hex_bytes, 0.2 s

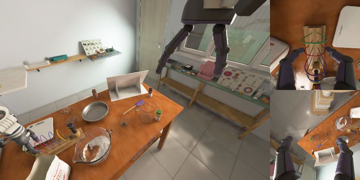R 136 113 230, 0 100 0, -100 0 3, 126, tips 0 -74 146, 0 74 147. L -565 610 256, 3 100 3, -64 0 77, 60, tips 0 38 146, 0 -38 147. Base. Head 1 38. Camera 726, 0 62 79, 100 0 0

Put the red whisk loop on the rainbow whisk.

8008008008008008000008008008008008008007FB7ED7E7800800800A43800800800800800800800800800800800
